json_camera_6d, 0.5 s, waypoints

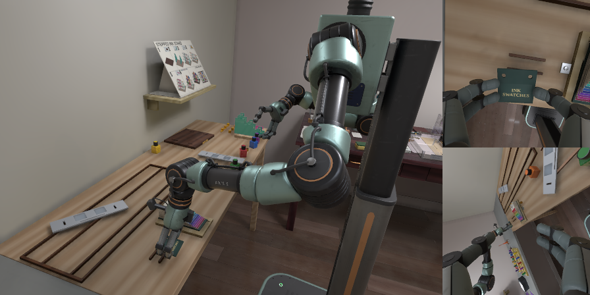R 154 -77 1148, -70 64 -33, 41 73 56, 67, tips 0 -43 142, 12 41 143, -12 41 143. L -139 270 787, -22 88 43, 24 -37 90, 50, tips 0 34 133, 12 -33 134, -12 -33 133. Base. Camera 615, 5 -92 -39
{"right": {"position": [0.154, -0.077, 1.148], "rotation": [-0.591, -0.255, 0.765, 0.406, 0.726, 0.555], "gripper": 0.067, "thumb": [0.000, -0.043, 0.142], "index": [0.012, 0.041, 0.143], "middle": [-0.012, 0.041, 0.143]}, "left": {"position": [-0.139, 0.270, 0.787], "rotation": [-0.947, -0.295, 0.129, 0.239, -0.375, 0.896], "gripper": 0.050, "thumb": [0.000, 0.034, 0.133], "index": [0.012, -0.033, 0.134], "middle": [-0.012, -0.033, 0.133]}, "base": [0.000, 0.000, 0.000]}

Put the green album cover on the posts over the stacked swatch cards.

{"right": {"position": [0.154, -0.077, 1.148], "rotation": [-0.591, -0.255, 0.765, 0.405, 0.726, 0.555], "gripper": 0.067, "thumb": [0.000, -0.043, 0.141], "index": [0.012, 0.041, 0.143], "middle": [-0.012, 0.041, 0.143]}, "left": {"position": [-0.137, 0.244, 0.777], "rotation": [-0.947, -0.293, 0.130, 0.239, -0.377, 0.895], "gripper": 0.035, "thumb": [0.000, 0.030, 0.131], "index": [0.012, -0.030, 0.133], "middle": [-0.012, -0.030, 0.132]}, "base": [0.000, 0.000, 0.000]}
